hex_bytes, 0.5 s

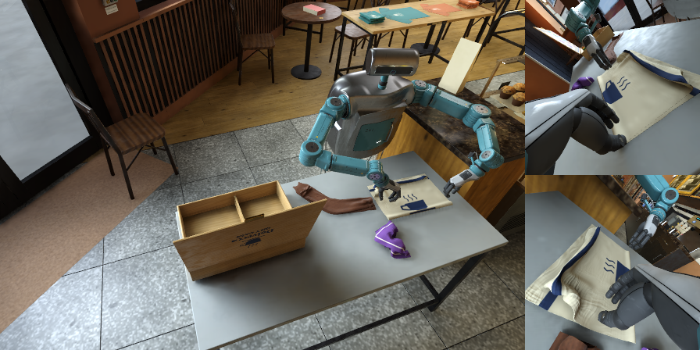R 567 1125 970, 0 100 0, 100 0 -2, 25, tips 15 26 125, 21 66 126, 4 66 125. L 868 1108 986, 0 100 0, 94 0 33, 24, tips 15 -27 124, 21 -66 126, 4 -66 126. Base. Camera 1162, -1 70 71, 100 2 0

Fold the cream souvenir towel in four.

A2DB7F779803800733C078028107FC800800800800800800800800800800800800BFA800800800800800800800800800800800800
